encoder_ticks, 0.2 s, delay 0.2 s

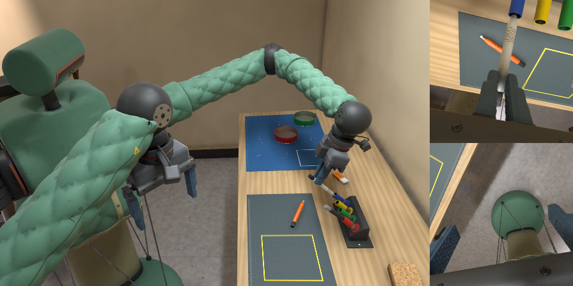R joints 94 22 -62 118 108 -113 101, 541 44 330, 0 0 -100, 0 -100 0, 110. L joints -42 100 44 113 116 -94 75, 583 510 141, -24 -24 -94, 71 -71 0, 11. Torso joints 528. Camera 974 -157 759, -67 52 -54, 65 75 -9
3122,2296,1338,3388,3277,758,3194,110,1572,3189,2550,3330,3373,984,2902,11,528

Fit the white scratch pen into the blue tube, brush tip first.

3122,2295,1338,3388,3277,758,3194,110,1566,3193,2545,3320,3369,991,2891,1,528
